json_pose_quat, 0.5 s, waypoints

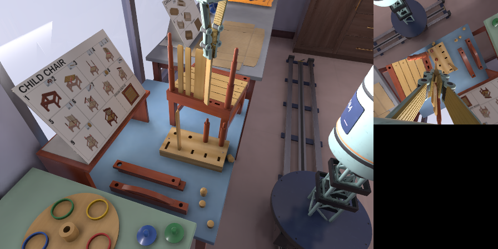R 643 74 462, 0 1 -100, 58 81 0, 7. Base. Camera 479 778 819, 24 -68 -70, -94 -33 0
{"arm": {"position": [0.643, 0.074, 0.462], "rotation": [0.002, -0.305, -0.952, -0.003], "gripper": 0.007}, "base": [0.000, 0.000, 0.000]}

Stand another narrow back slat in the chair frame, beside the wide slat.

{"arm": {"position": [0.642, 0.028, 0.460], "rotation": [0.000, -0.131, -0.991, 0.001], "gripper": 0.000}}
